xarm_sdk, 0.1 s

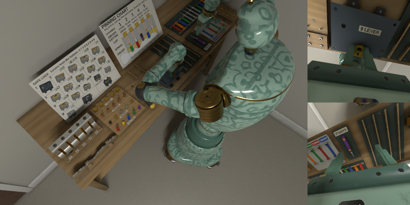R 370 -306 1048, 0 0 -100, 17 99 0, 83. L 352 5 929, 0 0 -100, -2 -100 0, 24. Base. Camera 28 653 1950, 25 -37 -89, -78 -63 4
right.set_servo_cartesian([370.2, -305.5, 1047.7, -179.8, -0.1, 170.1])
right.set_gripper_position(640)
left.set_servo_cartesian([352.5, 4.7, 928.8, 179.9, 0.0, -0.9])
left.set_gripper_position(182)
base.move(0.0, 0.0, 0.0)

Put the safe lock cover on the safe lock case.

right.set_servo_cartesian([370.0, -305.5, 1047.7, -179.8, -0.1, 170.1])
left.set_servo_cartesian([352.8, 4.5, 927.4, 179.9, -0.2, -0.9])
left.set_gripper_position(3)
